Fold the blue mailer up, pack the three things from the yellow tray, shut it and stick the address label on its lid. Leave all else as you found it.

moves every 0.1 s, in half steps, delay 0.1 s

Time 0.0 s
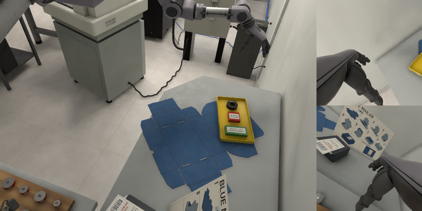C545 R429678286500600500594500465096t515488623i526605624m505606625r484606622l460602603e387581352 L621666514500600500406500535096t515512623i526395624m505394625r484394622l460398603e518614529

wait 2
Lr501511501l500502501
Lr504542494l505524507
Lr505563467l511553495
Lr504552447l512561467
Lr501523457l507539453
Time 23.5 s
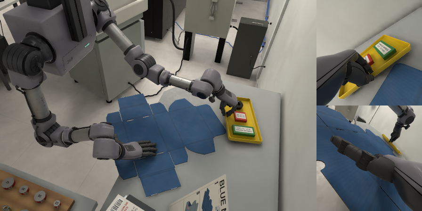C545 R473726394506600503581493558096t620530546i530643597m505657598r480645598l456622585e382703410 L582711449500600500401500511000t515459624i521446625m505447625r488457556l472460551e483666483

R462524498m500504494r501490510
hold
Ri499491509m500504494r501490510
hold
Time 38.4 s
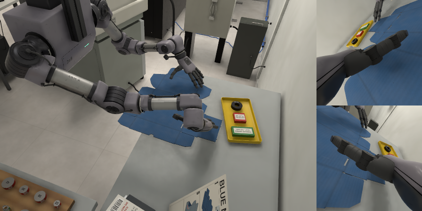C545 R543714418495600495561507579096t620530546i530639602m505654602r480640602l456622586e457665423 L539717517500600500428500570096t620470546i530361602m505347602r480359602l456378586e451690566

Lt482523541i496533522m500540521r507574513l513562514
Lt457533560m500535518r508596477l517581483
Lt428532558m500522508r506572451l512561459
Lt412520538m500512503
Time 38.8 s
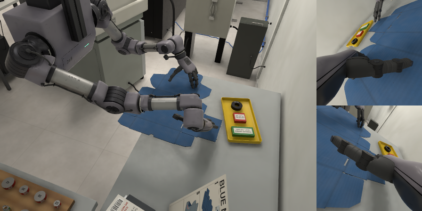C545 R543714418495600495561507579096t620530546i530639602m505654602r480640602l456622586e457665423 L539717517500600500428500570096t593498597i526391623m505384623r488448602l472453588e451690566

Lm500510502r500504481
Lm500509501r500501493l500500496
Lt490500500m500507501r500500496
Lt497500500m500507501
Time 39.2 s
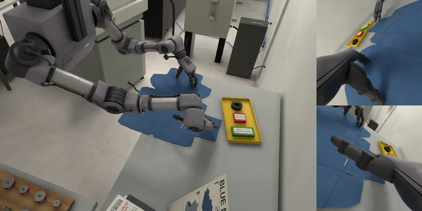C545 R543714418495600495561507579096t620530546i530639602m505654602r480640602l456622586e457665423 L539717517501600500428501570096t517512623i526394624m505392625r489461568l473462560e451690566

L497502501
L497494505504500505500
L495480509507500508500
L499448502501500503500m500501501
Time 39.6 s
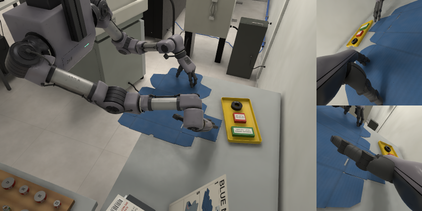C545 R543714418495600495561507579096t620530546i530639602m505654602r480640602l456622586e457665423 L539715518499600502428498570096t515512623i526394624m505397625r489460566l473462560e452690567

L504428493496500495500m500497500
L503448495m500496500
hold
hold
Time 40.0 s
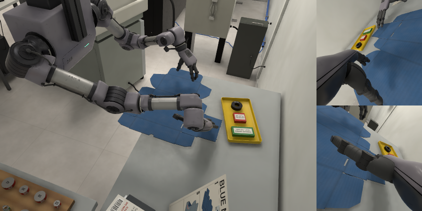C545 R543714418495600495561507579096t620530546i530639602m505654602r480640602l456622586e457665423 L539704518500600501428500570096t515512623i526394624m505394626r489460566l473462560e456686571

L500500500
hold
B494502501
B482505503
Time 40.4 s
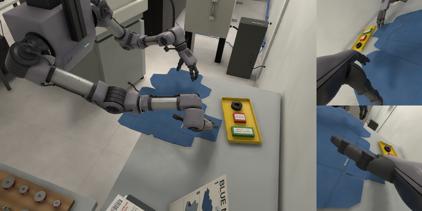C545 R543714418495600495561507579096t620530546i530639602m505654602r480640602l456622586e457665423 L539704517500600500428500570096t515512623i526394624m505394626r489460566l473462560e456685571

B468508504
L492504507500500500500 B457511506
B448513507
B444514508
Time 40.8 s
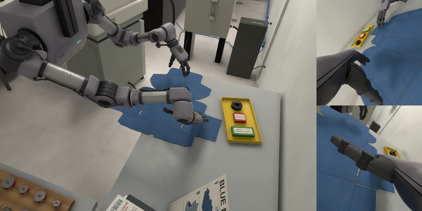C545 R531714429495600495560507580096t620530546i530639602m505654602r480640602l456622586e447664432 L526704529500600500427500569096t515512623i526394624m505394626r489460566l473462560e445685579

B441515508
B442514508
B447513507
B454512506
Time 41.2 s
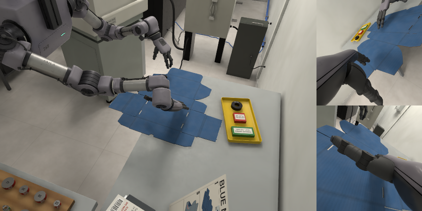C545 R510715448495600495558507581096t620530546i530639602m505654602r480640602l456622586e427664448 L503705548500600500425500567096t515512623i526394624m505394626r489460566l473462560e421685596

B465509505
B477506504
B490502502
hold
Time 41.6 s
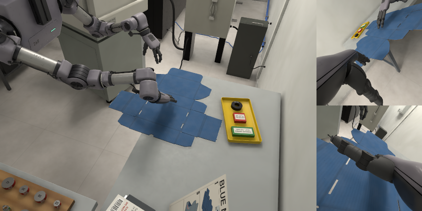C545 R499715459495600495557507582096t620530546i530639602m505654602r480640602l456622586e414665459 L490705558500600500425500566096t515512623i526394624m505394626r489460566l473462560e405685606

hold
hold
hold
hold
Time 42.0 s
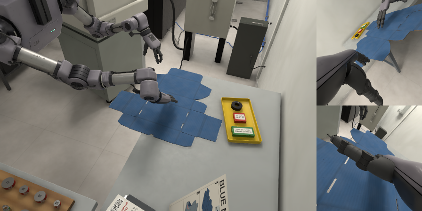C545 R500714458495600495557507582096t620530546i530639602m505654602r480640602l456622586e414665459 L491704557500600500425500566096t515512623i526394624m505394626r489460566l473462560e405685606

hold
hold
hold
R494500485502504496500 L510520503491510500500
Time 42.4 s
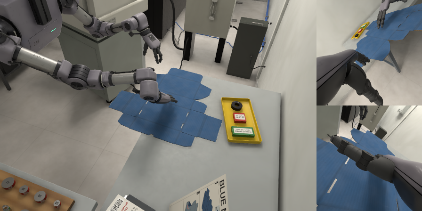C545 R500714458495600495557507582096t620530546i530639602m505654602r480640602l456622586e414665459 L491704557500600500425500566096t515512623i526394624m505394626r489460566l473462560e405685606

R490502472505508496500 L522538505481520497500
R486504467507510495500 L527546513476522494500
R485504465507510495500 L530548521473518492500
R483504461507512495500 L535548528473512487500
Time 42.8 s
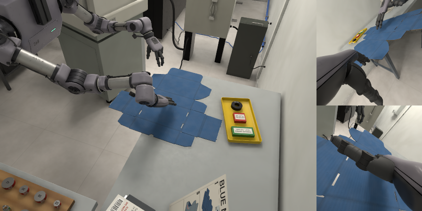C545 R497715452499600499562502579096t620530546i530639602m505654602r480640602l456622586e411669457 L495712558502599487434512574096t515512623i526394624m505394626r489460566l473462560e405682611

R481504460508512493500 L538548535473506483500
R479504463508510493500 L537548536475500479500
R479504463508510493500 L537550536477496476500
R481504464508508493500 L533554527480492473500
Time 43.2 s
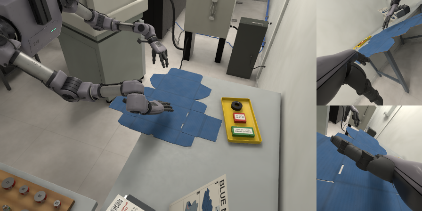C545 R493715444504600505568494573096t620530546i530639602m505654602r480640602l456622586e404676452 L504723565514593467440535572096t515512623i526394624m505394626r489460566l473462560e405678616

R482504465508508493500 L526556512485488473500
R481502464508508493500 L517562493487484474500
R480502466507506492500 L509566475487482477500
R480504466506506494500 L500566454488480480500
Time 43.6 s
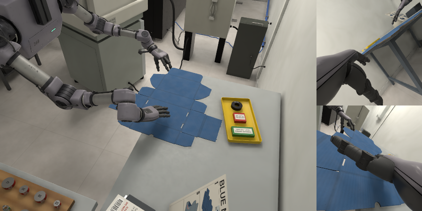C545 R489716437510599511572485568096t620530546i530639602m505654602r480640602l456622586e398682446 L510735566535584458442555561096t515512623i526394624m505394626r489460566l473462560e405682611

R482502470506506494500 L495560443489480483500
R490500481 L493536459494488490500
R497500496501500498500 L498510487
hold
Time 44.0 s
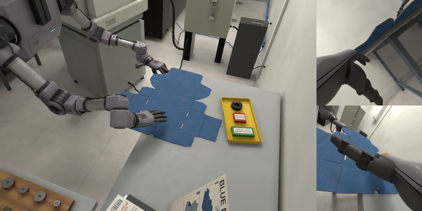C545 R486716431514598513573481565096t620530546i530639602m505654602r480640602l456622586e393686441 L509746556548577458442564550096t515512623i526394624m505394626r489460566l473462560e401690601

hold
hold
R499500497
R499500497
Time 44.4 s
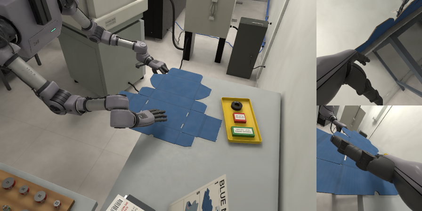C545 R486716432514598513573481565096t620530546i530639602m505654602r480640602l456622586e392686441 L510745556548577458442564551096t515512623i526394624m505394626r489460566l473462560e401690601

R499502497 L501498498
hold
hold
hold
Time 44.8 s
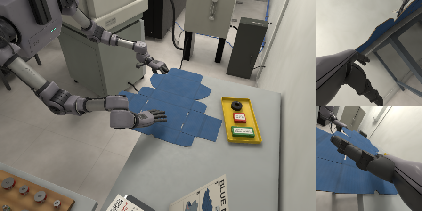C545 R486716431514598513573481565096t620530546i530639602m505654602r480640602l456622586e392686441 L510745556548577458442564551096t515512623i526394624m505394626r489460566l473462560e401690601

L499500502
R496510503 L505500496
R489530508 L514500487
R489546508 L522500480
R495550504 L527500476
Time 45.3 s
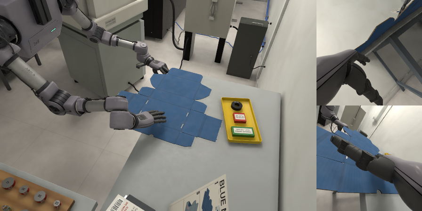C545 R485719432514598513573481565096t620530546i530639602m505654602r480640602l456622586e391687442 L511745555548577458442564551096t515512623i526394624m505394626r489460566l473462560e402690599

R500544500 L522500480
R501532498 L512500491
R498522499
Ri500498503r500498503
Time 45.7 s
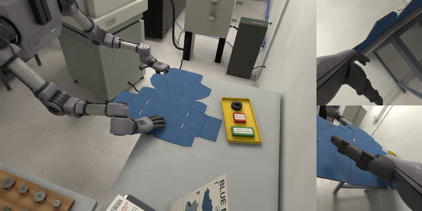C545 R485728433515598513573480565096t620530546i530641600m505654602r480642600l456622586e389688442 L516745551548577458442564551096t515512623i526394624m505394626r489460566l473462560e406691595

R496512503i499494506m500500499r501495506
Ri499492508m500500499
Ri499491509r501491509
Ri499491509m500499501r501492507
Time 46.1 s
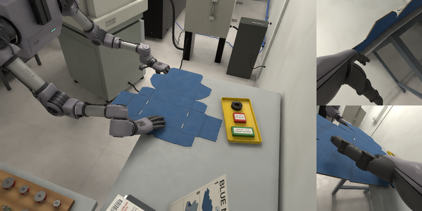C545 R485729433517597514572478565096t620530546i530641600m505655600r480643600l456622586e389688442 L516745551548577458442564551096t515512623i526394624m505394626r489460566l473462560e406691594

Ri499490509m500499502r501494506
Ri499492507r500496504 L497500505
Ri499494506
Ri499493506m500499501r500498501 L498500504
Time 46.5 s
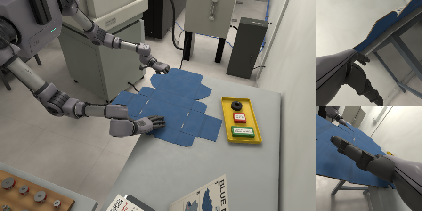C545 R485728433518597515572477565096t620530546i530639601m505654601r480641602l456622586e389688442 L516745551548577458442564551096t515512623i526394624m505394626r489460566l473462560e406691595

Ri499492507r500500499
Ri499494506r500501499
Ri499492508r500498502 L499498502
Ri499491508r500496504 L498474499
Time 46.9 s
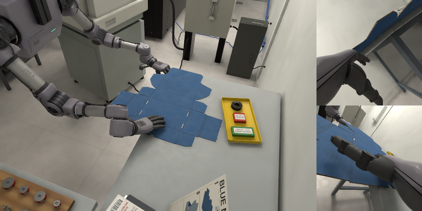C545 R485729433517597515572477565096t620530546i530641600m505654601r480643600l456622586e389688442 L516745552548577458442564551096t515512623i526394624m505394626r489460566l473462560e406691595

Ri499491509m500499502r501494505 L500444500
Rm500498502r501492507 L499430502
Ri499490509m500499501r501492508 L500424500
Ri499494506m500501499r501494506 L500424500m500500499
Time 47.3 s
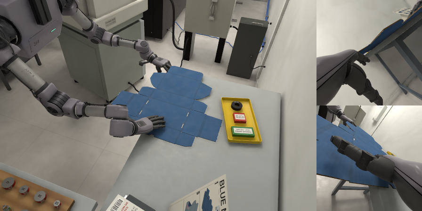C545 R485729433517597515572477565096t620530546i530640601m505654602r480641601l456622586e389688441 L516735552548577458442564551096t515512623i526394624m505394626r489460566l473462560e403690599

Ri500497503m500500499 L500422500
Rr501494506 L494422490498504499500
Ri500499500 L489412478498508499500m500499500
Ri500500499 L485408469500512500500
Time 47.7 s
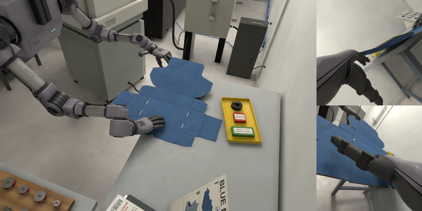C545 R485729433517597515572477565096t620530546i530641600m505653602r480641601l456622586e389688441 L516717551548577457443564551096t515512623i526394624m505395625r489460566l473462560e401688604

Ri500499500m500498504 L481404464500514500500
Ri499496505m500496505r501492508 L480406462500514500500m500499500
Rm500496505r501492507 L480408457500516500500
Ri500496504m500495505r501493506 L481416444500524500500
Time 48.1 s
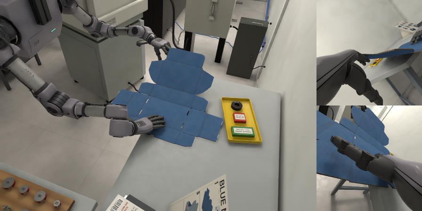C545 R485728432518597515572477565096t620530546i530642598m505654601r480642601l456622586e388689441 L512697543543577453448564557096t515512623i526394624m505394625r489460566l473462560e403685608

Ri499492508m500495505r500496504 L482432429502530501500
Ri499491509r501495504 L481440419502532501500m500499499
Ri499492508m500497504 L479440413504534502500
Ri499492507m500498502r500496503 L480464416505532503500
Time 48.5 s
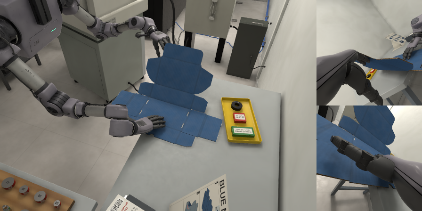C545 R485729433518597515572477565096t620530546i530640601m505652603r480641602l456622586e388689442 L507680528533578446460563567096t515512623i526396625m505393625r489460566l473462560e413686600

Ri499496504m500500501r500496504 L482496417509526505500m500500501
Ri500497503m500501498 L483528415512518507500i500498499
Ri500496503m500502497 L484552416515512506500
Ri500497503m500504495r501495506 L489566424519514506500i500498499m500501500
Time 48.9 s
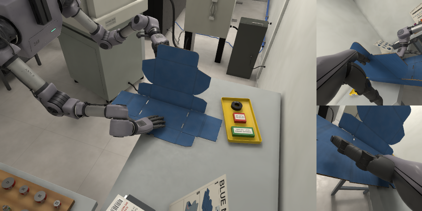C545 R485729433517597515572477565096t620530546i530641601m505653602r480641601l456622586e389688441 L503678509520582446473557577096t515512623i526395625m505393625r489460566l473462560e421690577

Rm500504495 L498574433521518507500i500500501
Ri499494505m500504495r501493507 L506580444524522506500
Ri499493507m500503496r501496504 L512582454527524505500
Ri499491508m500500499r500499501 L517568461528526504500i500499499
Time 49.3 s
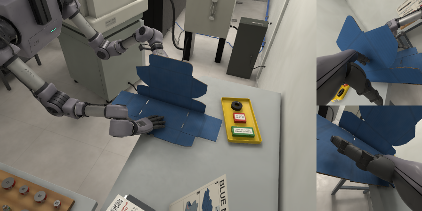C545 R485729433517597514573477565096t620530546i530641600m505657598r480642601l456622586e389689442 L502694494509590457481544588096t515512623i526395624m505394625r489460566l473462560e423691554

Ri499493507m500499501r500501498 L519550465529526502500
Rm500497504r500502497 L517532464528526499500i500496498
R496512500496500507500i499494506m500497504r500503496 L516524463528524499500i500497499
Rr500499500 L506522464523518499500
